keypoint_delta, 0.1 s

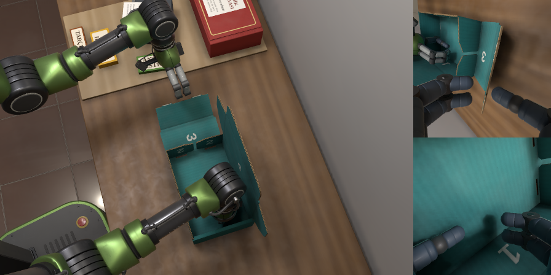R 39 1193 301, 0 88 48, -1 -48 88, 42, tips 0 -29 127, 12 30 130, -12 30 131. L -68 1093 536, 28 73 -62, -29 68 67, 21, tips 0 20 129, 12 -19 130, -12 -19 131. Base. Camera 1208, 0 94 35, 100 0 0

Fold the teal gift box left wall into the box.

R499517498499509487499487521t500476507i500500500m500499500 L459558524528487491527463486t500505500i500495500m500495500 B500500500
